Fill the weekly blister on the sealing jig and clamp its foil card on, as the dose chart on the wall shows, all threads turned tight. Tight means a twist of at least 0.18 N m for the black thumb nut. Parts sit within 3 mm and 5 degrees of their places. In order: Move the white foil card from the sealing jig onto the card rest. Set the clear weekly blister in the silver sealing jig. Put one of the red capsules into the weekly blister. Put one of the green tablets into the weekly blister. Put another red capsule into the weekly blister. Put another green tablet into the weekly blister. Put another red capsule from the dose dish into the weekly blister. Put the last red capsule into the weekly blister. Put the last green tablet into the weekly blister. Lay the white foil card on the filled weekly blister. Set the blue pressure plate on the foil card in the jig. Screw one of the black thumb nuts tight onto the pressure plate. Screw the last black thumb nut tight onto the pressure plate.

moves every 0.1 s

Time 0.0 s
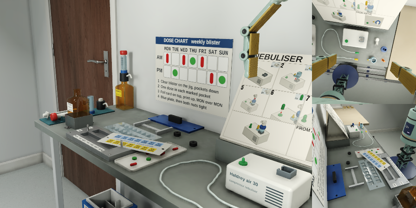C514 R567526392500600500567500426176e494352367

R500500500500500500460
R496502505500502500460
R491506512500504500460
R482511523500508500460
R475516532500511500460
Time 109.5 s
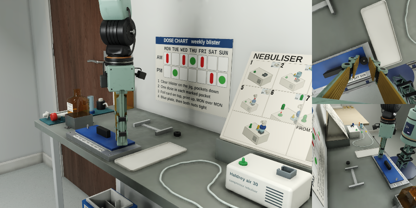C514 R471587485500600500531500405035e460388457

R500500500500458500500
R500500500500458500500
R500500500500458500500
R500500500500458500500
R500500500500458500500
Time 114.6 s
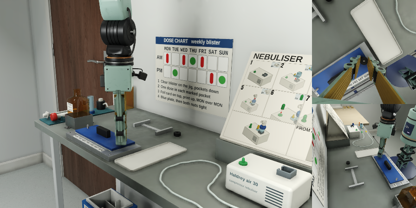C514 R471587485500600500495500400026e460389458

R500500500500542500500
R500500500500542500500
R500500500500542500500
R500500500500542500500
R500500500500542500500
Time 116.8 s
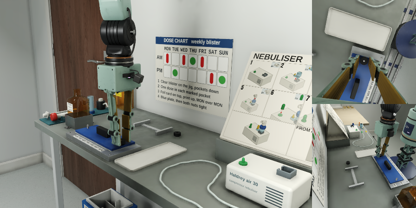C514 R471587485500600500444500417035e460389458

R500500500500458500500
R500500500500459500500
R500500500500459500500
R500500500500459500500
R500500500500458500500
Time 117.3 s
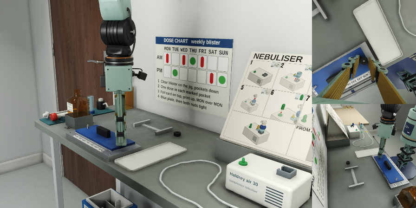C514 R471587485500600500515500401035e460389458

R500500500500458500500
R500500500500459500500
R500500500500459500500
R500500500500458500500
R500500500500458500500
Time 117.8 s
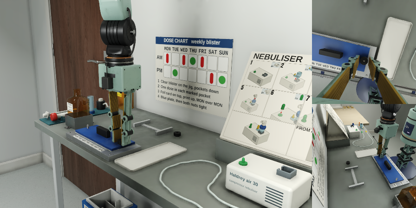C514 R471587485500600500579500439035e460389458

R500500500500458500500
R500500500500459500500
R500500500500458500500
R500500500500458500500
R500501500500459500500
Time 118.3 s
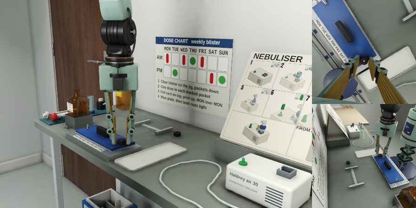C514 R471587485500600500600500510035e460389458

R500501500500459500500
R500500500500458500500
R500499500500458499500
R500500500501459499500
R500500500500459500500
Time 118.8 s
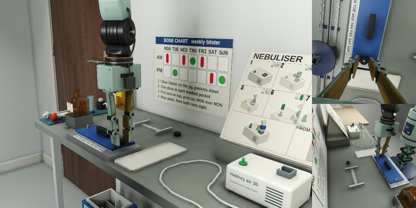C514 R471587485500600500566499575035e460389458

R501500499500458500500
R500500500500458500500
R500500500500459500500
R500500500500459500500
R500500500500459500500
